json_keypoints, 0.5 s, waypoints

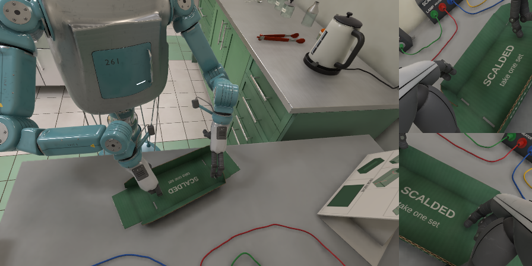R 483 -66 27, -23 33 -92, 96 -6 -26, 46, tips 15 5 121, 17 89 125, 6 44 73. L 500 133 69, -20 -3 -98, -91 38 17, 96, tips 16 36 106, 21 -130 107, 4 -130 108. Base. Camera 824 -227 695, -50 46 -74, 55 82 14
{"right": {"points": [510.2, -105.6, 136.5, 451.3, -64.1, 35.1, 514.7, -67.7, 18.1], "thumb": [15.3, 5.5, 121.2], "index": [16.7, 88.7, 125.1], "middle": [6.0, 43.8, 73.0]}, "left": {"points": [523.8, 136.9, 186.0, 446.9, 154.7, 78.6, 552.3, 110.7, 58.5], "thumb": [15.5, 36.4, 105.8], "index": [21.4, -129.6, 107.1], "middle": [4.4, -130.2, 108.1]}, "base": [0.0, 0.0, 0.000]}

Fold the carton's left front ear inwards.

{"right": {"points": [510.2, -105.0, 122.6, 446.8, -64.4, 23.7, 508.7, -68.0, 3.9], "thumb": [15.4, 6.5, 120.6], "index": [15.5, 90.1, 125.3], "middle": [6.1, 43.9, 72.2]}, "left": {"points": [499.6, 166.1, 192.2, 443.2, 161.9, 71.5, 555.7, 134.0, 75.6], "thumb": [15.5, 21.8, 117.4], "index": [21.4, -110.3, 121.4], "middle": [4.4, -111.8, 122.5]}}
